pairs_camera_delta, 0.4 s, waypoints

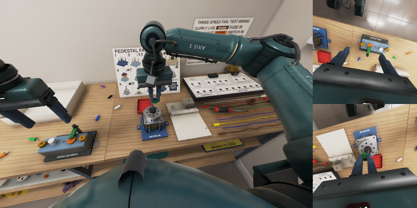R -6 -22 411, 1 71 71, -99 12 -11, 14. L -307 47 296, 1 70 71, -99 13 -12, 88. Base. Head -10 45. Camera 474, 0 -71 -71

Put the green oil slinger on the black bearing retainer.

R: position x=-11 y=+3 z=+6 rotation rx=+0.2 ry=-0.1 rz=+0.2 grip=-14 | L: position x=+0 y=+0 z=+0 | base forward=+0 left=+0 turn_left=+0.0 | head pan=+0.1 tilt=+0.0
